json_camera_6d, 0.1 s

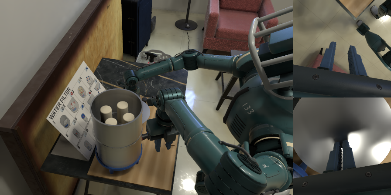R -84 60 1377, -4 72 69, 51 -58 64, 5. L 53 159 858, -5 74 67, 95 -18 26, 26. Base. Camera 1836, 3 -73 -69
{"right": {"position": [-0.084, 0.060, 1.377], "rotation": [-0.859, -0.378, 0.345, 0.510, -0.576, 0.639], "gripper": 0.005}, "left": {"position": [0.053, 0.159, 0.858], "rotation": [-0.312, -0.649, 0.694, 0.949, -0.175, 0.262], "gripper": 0.026}, "base": [0.000, 0.000, 0.000]}

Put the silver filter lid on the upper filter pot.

{"right": {"position": [-0.082, 0.020, 1.341], "rotation": [-0.859, -0.377, 0.347, 0.511, -0.576, 0.639], "gripper": 0.000}, "left": {"position": [0.053, 0.159, 0.858], "rotation": [-0.312, -0.649, 0.694, 0.949, -0.175, 0.263], "gripper": 0.026}, "base": [0.000, 0.000, 0.000]}
